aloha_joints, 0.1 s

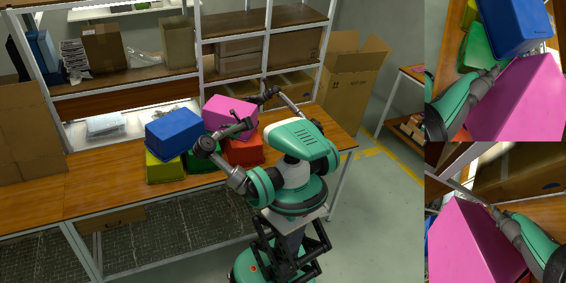R joints 81 37 -42 64 -86 75 -117, 669 -158 239, -12 93 -36, 84 -9 -53, 0, tips 64 96 80, 23 81 105, 4 85 112, -13 78 105, -31 68 91. L joints 132 31 -107 115 -109 78 25, 551 24 238, 77 -49 -41, -14 -75 64, 0, tips 65 -95 80, 23 -81 105, 4 -84 111, -13 -78 105, -31 -68 91. Torso joints 216. Base. Camera -705 826 1401, 67 -36 -65, -49 -87 -3
[2.311, 0.534, -1.863, 2.007, -1.900, 1.361, 0.428, 0.00, 0.065, -0.095, 0.080, 0.023, -0.081, 0.105, 0.004, -0.084, 0.111, -0.013, -0.078, 0.105, -0.031, -0.068, 0.091, 1.419, 0.646, -0.727, 1.119, -1.496, 1.317, -2.038, 0.00, 0.064, 0.096, 0.080, 0.023, 0.081, 0.105, 0.004, 0.085, 0.112, -0.013, 0.078, 0.105, -0.031, 0.068, 0.091, 0.216, 0.000, 0.000, 0.000]

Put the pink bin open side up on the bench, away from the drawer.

[2.298, 0.493, -1.859, 1.963, -1.899, 1.359, 0.427, 0.00, 0.065, -0.095, 0.080, 0.023, -0.081, 0.105, 0.004, -0.084, 0.111, -0.013, -0.078, 0.105, -0.031, -0.068, 0.091, 1.404, 0.651, -0.723, 1.155, -1.484, 1.316, -2.021, 0.00, 0.064, 0.096, 0.080, 0.023, 0.081, 0.105, 0.004, 0.084, 0.112, -0.013, 0.078, 0.105, -0.031, 0.068, 0.091, 0.216, 0.000, 0.000, 0.000]
